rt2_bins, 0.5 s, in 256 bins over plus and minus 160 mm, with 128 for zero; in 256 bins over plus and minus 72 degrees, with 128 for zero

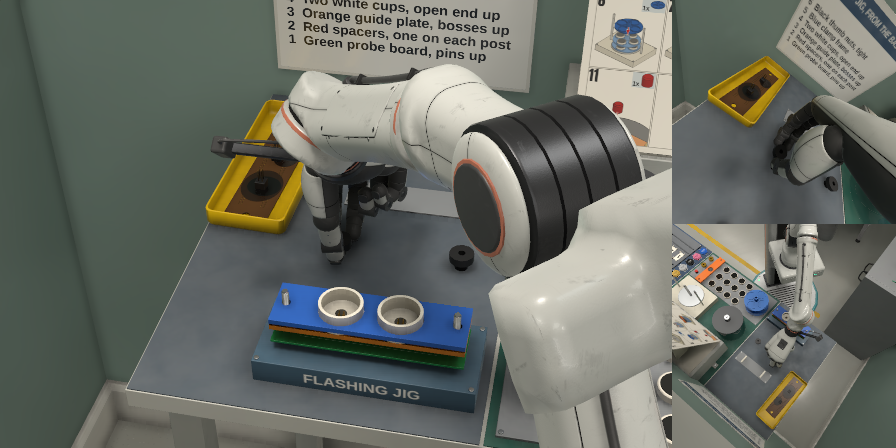R 672 -275 22, 0 0 -100, 57 -82 0, 23, tips 21 41 177, 34 85 178, 9 86 178, -14 57 93, -30 55 84. Base. Camera -105 412 892, 58 -51 -63, -68 -74 -3

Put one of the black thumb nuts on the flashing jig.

0 127 130 159 128 128 128 245 129 136 126 128 123 127 128 122 126 128 128 123 129 129 123 128 128 128
